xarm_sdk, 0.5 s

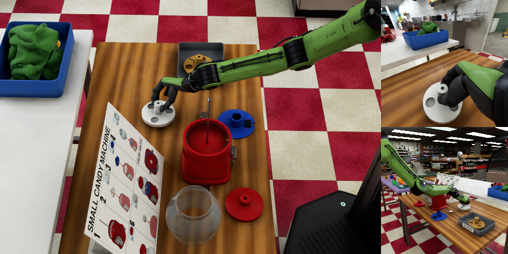R 572 -529 60, 57 10 -82, 17 -98 0, 22, tips 15 27 124, 23 65 125, 6 64 125, -10 41 58. Base. Camera 991 616 1406, -27 -58 -77, -91 41 1
arm.set_servo_cartesian([571.6, -528.7, 60.3, -179.8, -35.2, 9.9])
arm.set_gripper_position(196)
arm.move_thumb(15.4, 27.4, 124.1)
arm.move_index(23.4, 64.7, 125.3)
arm.move_middle(6.3, 64.3, 125.2)
arm.move_ring(-10.0, 40.9, 58.2)
base.move(0.0, 0.0, 0.0)

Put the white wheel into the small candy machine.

arm.set_servo_cartesian([562.0, -490.7, 141.6, -180.2, -35.2, 7.4])
arm.set_gripper_position(57)
arm.move_thumb(16.3, 40.0, 120.6)
arm.move_index(23.4, 59.2, 123.9)
arm.move_middle(6.3, 57.3, 122.2)
arm.move_ring(-10.0, 42.1, 56.2)
